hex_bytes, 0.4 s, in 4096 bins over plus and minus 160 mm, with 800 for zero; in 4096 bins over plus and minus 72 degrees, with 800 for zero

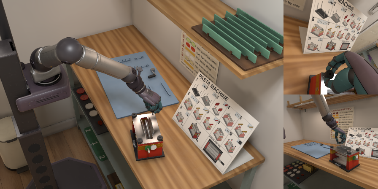R 40 1140 1216, -1 100 0, 97 1 -25, 17, tips 15 31 124, 24 63 125, 6 63 125, -10 43 56, -22 42 50. Base. Camera 1290, -1 65 76, 100 1 0

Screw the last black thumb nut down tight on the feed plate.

7F98198497DC809800F99800800800800800800800800800800800800800800800800800800
